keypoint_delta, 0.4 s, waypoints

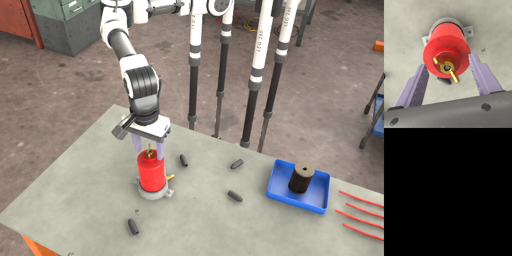R -104 646 598, 0 100 1, -91 0 41, 58. Camera 808, 1 68 73, 100 -2 0

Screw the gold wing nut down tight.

R500500500448500524553500476
